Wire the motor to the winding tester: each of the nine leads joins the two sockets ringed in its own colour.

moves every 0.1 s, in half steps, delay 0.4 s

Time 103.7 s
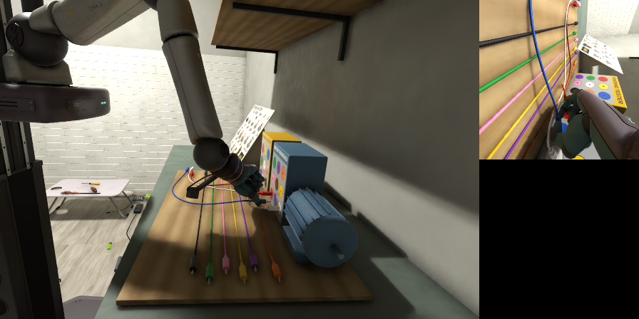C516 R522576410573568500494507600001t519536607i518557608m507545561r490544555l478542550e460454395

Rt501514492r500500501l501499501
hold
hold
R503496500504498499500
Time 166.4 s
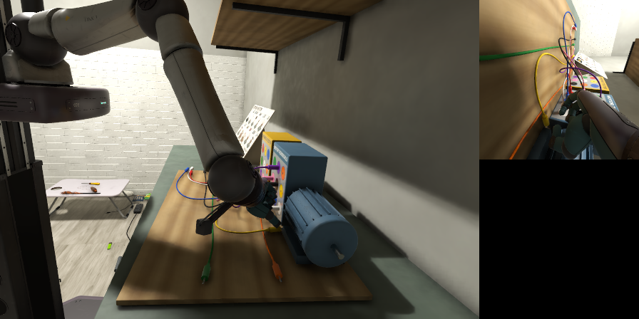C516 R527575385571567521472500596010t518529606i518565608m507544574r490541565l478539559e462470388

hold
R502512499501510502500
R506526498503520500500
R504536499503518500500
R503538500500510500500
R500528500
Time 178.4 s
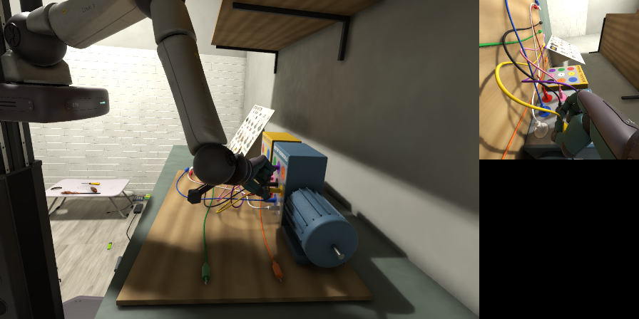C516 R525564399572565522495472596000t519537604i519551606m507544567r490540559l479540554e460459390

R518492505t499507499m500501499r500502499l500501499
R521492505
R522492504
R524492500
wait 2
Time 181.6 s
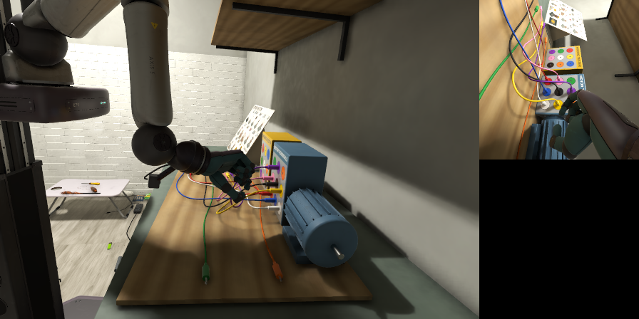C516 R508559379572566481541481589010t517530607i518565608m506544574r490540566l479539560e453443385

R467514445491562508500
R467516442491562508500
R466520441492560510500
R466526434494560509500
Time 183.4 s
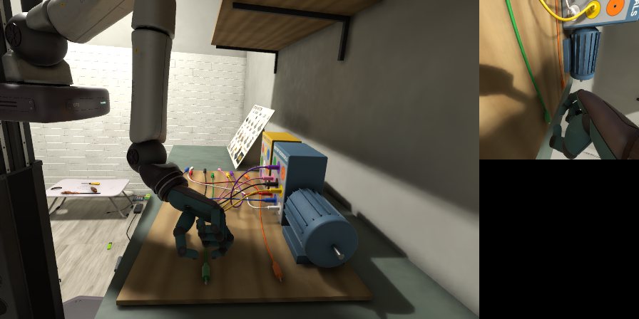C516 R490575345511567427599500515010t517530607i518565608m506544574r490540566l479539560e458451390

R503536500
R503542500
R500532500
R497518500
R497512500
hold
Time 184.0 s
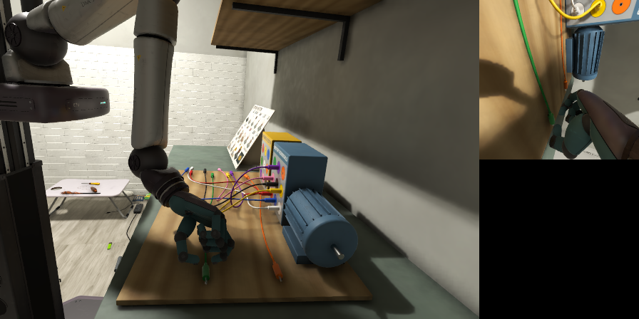C516 R490581344511567426599500514010t517530607i518565608m506544574r490540566l479539560e459456390

hold
hold
hold
Rt501501500i500499500
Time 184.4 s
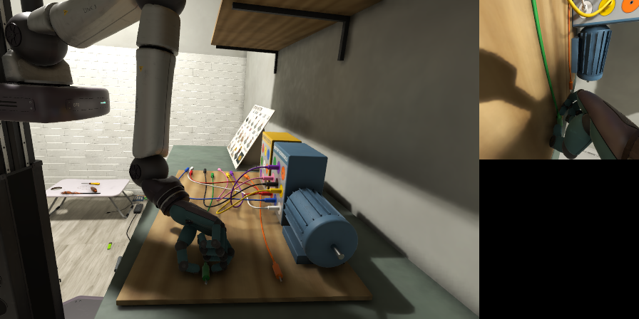C516 R490583344511567426599500514010t517530606i518564608m506544574r490540566l479539560e460459389

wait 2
Rt501505500i501495500
hold
Ri500495500
Rt500502500i500494500
hold
Rt500497500i501494499
Rt500503498i501494497l500500499
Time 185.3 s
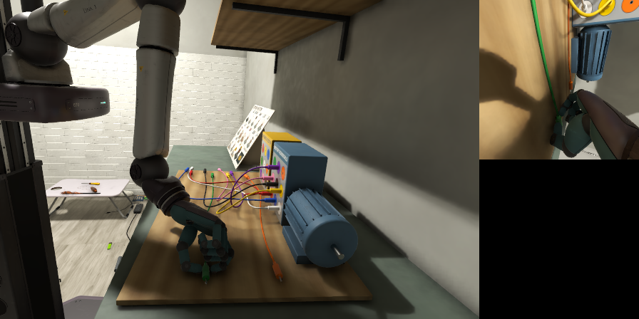C516 R491583344511567426599500514004t518534606i518561608m506544574r490540566l479539560e460459389

Rt502515491i504484489m500500498r500500498l500500498
R496502501t504526483i506478482m500500497r500500497l501500497
Rt504528480i506475479m500500497
Rt505529478i507474478m500500497r500500497l501501497
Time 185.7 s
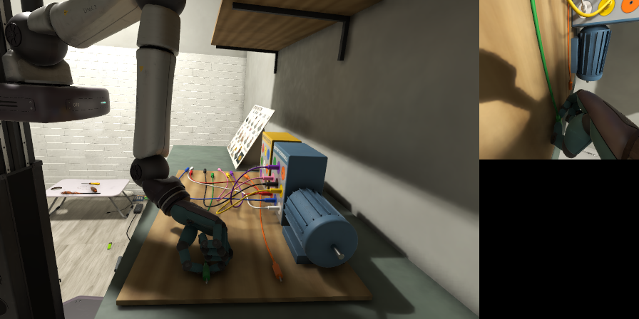C516 R491583344511567426599499514002t517534606i518557608m506544574r490540566l478539559e460459389

Ri507473478m500500497r500500497
Rt504528478i507473477m500500497l500500498
Rm500500497r500500497l500500498
R498498501
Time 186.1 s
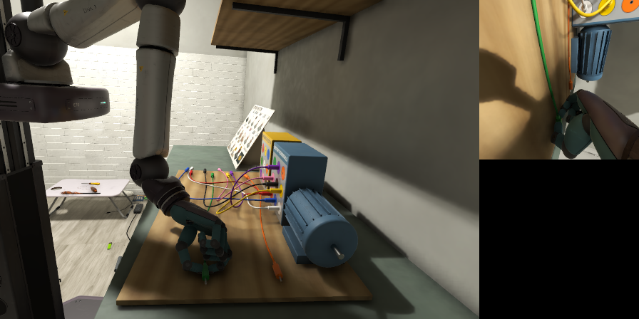C516 R490583344511567426599500514000t518535606i518557608m506544570r490540562l479540556e460459389

R498494501m500500497r500501497l500501498
R497474502
R496448508t503525481i506475480m500500497r500501498l500501498
R497420527500492500500t503521485i505478484m500500497r500501497l500501498
R502404555500478503500t502517488i504481487e469402529
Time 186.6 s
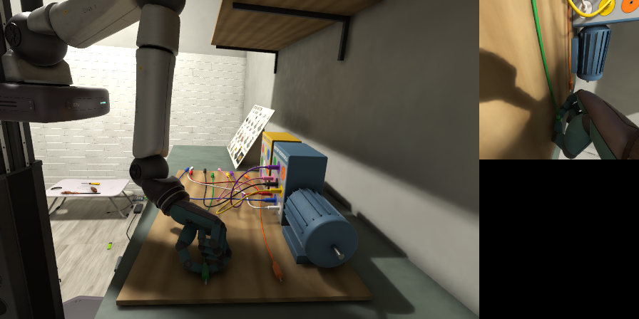C516 R490582345511567426599500514000t518536606i518558608m506544566r490540559l479540553e460459390

R508404582497460507500t501513491i503485490m500501498l500501498e463398531
R513418599497446509500t501515490i503484489r499502499
R516438603497438509500t502518488i504481487m500501500
R519454601497434509500t502521486i504479485l500500501
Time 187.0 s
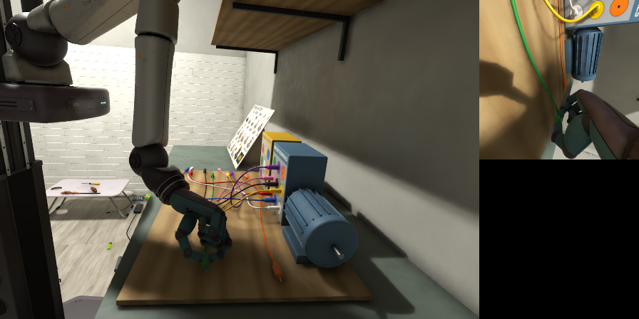C516 R490573347513567427599500517000t518536607i518557609m506544563r490541556l478542551e457447393

R520466598495434511500t503524483i505477482r500500501
R522472594494434509500t503526480i506475479
R522478594494434509500t504528478i507473477
R524480593493432507500
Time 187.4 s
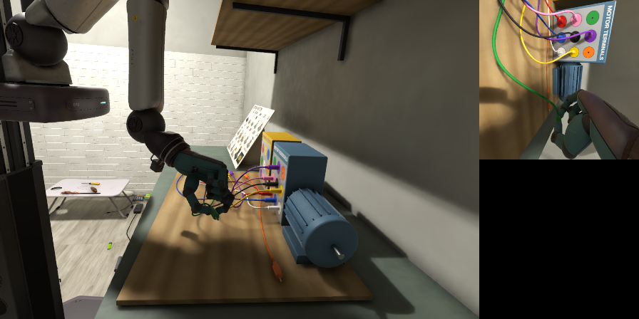C516 R494559365532566433588505548001t518535606i519557608m506545562r490543555l478542550e451433398

R526482594492432506500
R529484597492434506500i507473476
R534486601491434504500
R540488606491434504500
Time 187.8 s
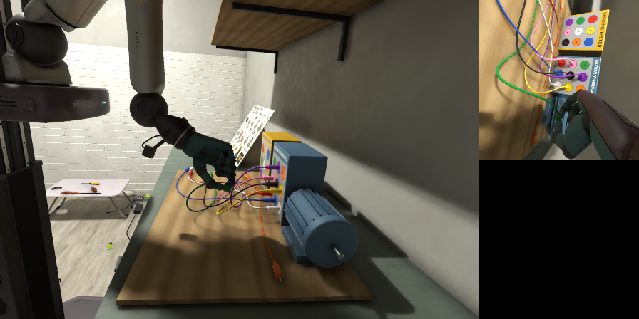C516 R499554382553567448561513578001t518535606i518557608m506545562r490543556l478542551e447427400

R553490612490438502500
R568496608491448501500
R571500592496464501500
R563506559498482501500
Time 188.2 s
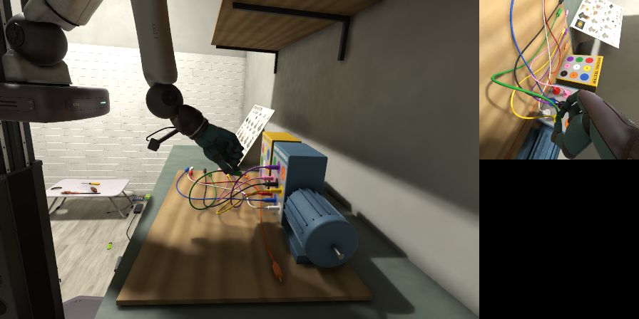C516 R506551404570566472520520596000t519536606i518557608m506545562r490543556l478542551e446425403

R542504529
R521502510500498500500t503527479i507474478
Rt502523483i505477482m500501499r500501499l500500499
Rt501519487i504480486m500501498r500501498l500501498
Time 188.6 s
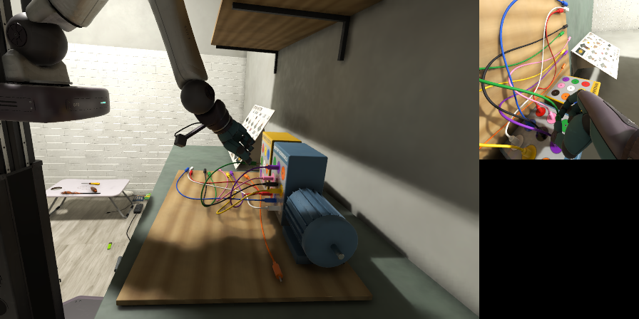C516 R517551420574566487496524597000t519536606i518557608m506545562r490543556l478542551e449427408

Rt501516490i504484489
Rt500514491i503485491m501500500l501500500
Rm500500501r500500501
hold
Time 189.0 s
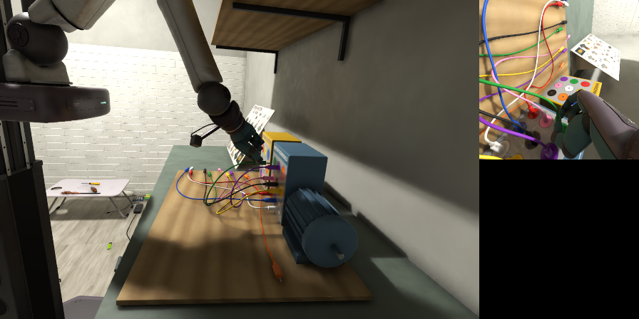C516 R521552422574566488494524597001t519535607i519557609m506546561r490543555l477543550e450429409

hold
hold
Rm500499501l500499501
hold
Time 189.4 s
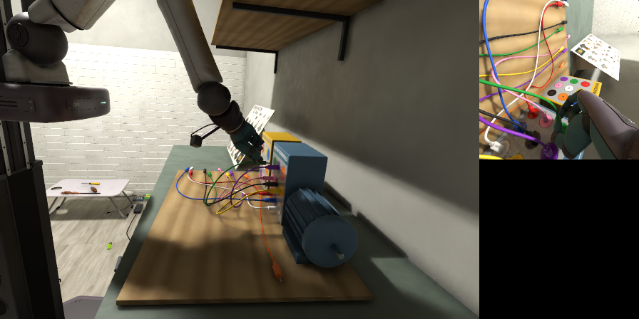C516 R521552422574566488494524597002t518535606i518557609m506546561r490544555l478543550e450429409

hold
R503498500500498500500
R508498501500494500500
R511498502
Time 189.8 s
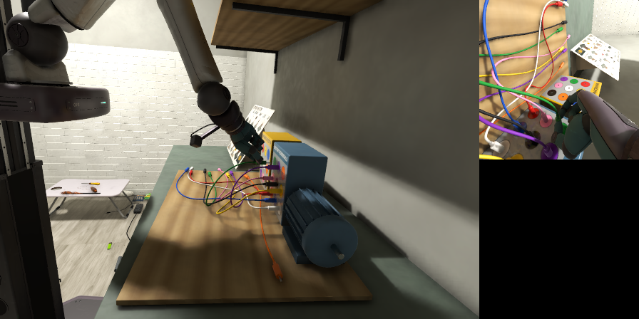C516 R521552422574566488494524597001t517535606i518557609m506545562r490544555l478542550e450429409

R510498500
R507498500
R507498500
R510498500
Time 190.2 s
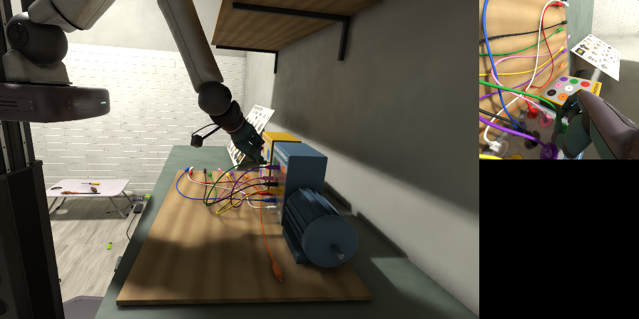C516 R522552422574566489492524597001t517535606i518557609m506545562r490544555l478542551e451429409

R510498500
hold
hold
R502500499t502517490i504483488
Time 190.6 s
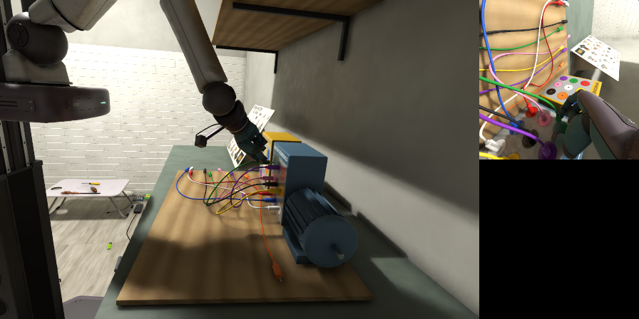C516 R524552423574566490492524597001t517535606i518557609m506545562r490544555l478542551e451430409

Rt502514492i503485490
Rt502515491i504484489
Rt502518489i504481487
hold
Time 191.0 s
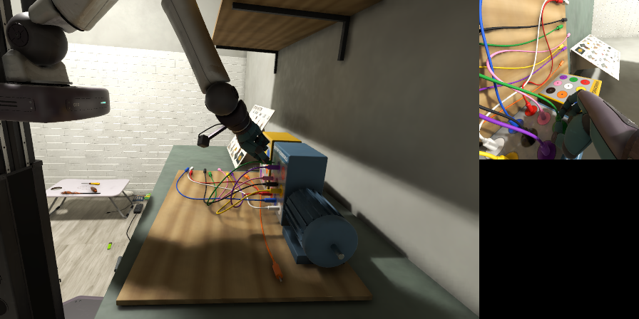C516 R525552423574566490492524597001t517535606i518557609m506545562r490544555l478542551e451430409

Rt503521486i505479484
R504498499t503522486
R509498499t503522485i505478483
R514498500
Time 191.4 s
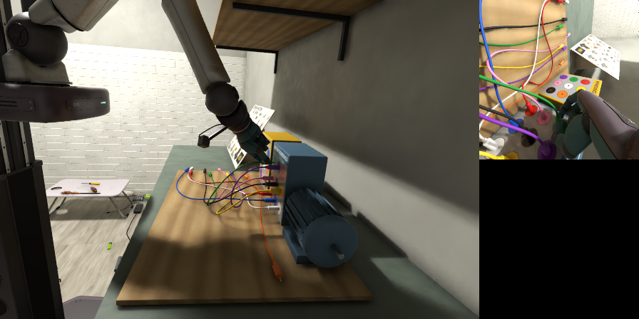C516 R526552423574566490492524597001t518535606i518557609m506545562r490544555l478542551e451431409

R516498501t503521486i505479484
R520498501t502520487i504480485
R522498500
R520500498
